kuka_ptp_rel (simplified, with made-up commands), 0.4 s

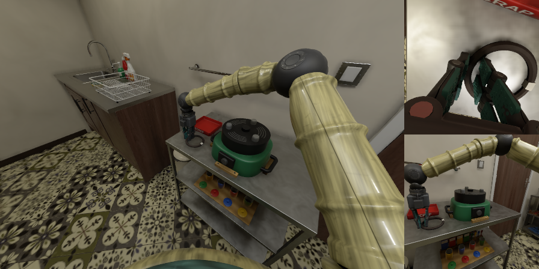R joints 119 -2 51 78 131 64 90, 783 185 21, 0 0 -100, -52 -86 0, 19. Torso joints 467. Camera 136 12 530, 79 11 -60, 14 -99 0

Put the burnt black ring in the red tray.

PTP_REL {A1 1.11, A2 0.61, A3 1.21, A4 -2.23, A5 1.02, A6 3.21, A7 -1.88}
GRIP(0.0)
